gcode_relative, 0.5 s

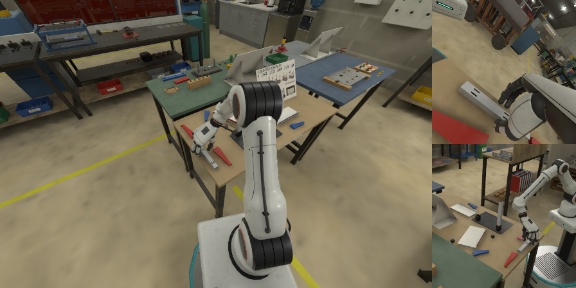R 585 99 36, 12 5 -99, -38 93 0, 39, tips 21 37 177, 34 96 178, 9 97 177, -14 57 94, -30 55 84. Base. Head -11 49. Camera 18 141 756, 64 -13 -76, -20 -98 0

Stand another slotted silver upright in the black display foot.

G91 G1 X-0.4 Y0.4 Z-10.5 A0.0 B0.0 C0.0 S38.5
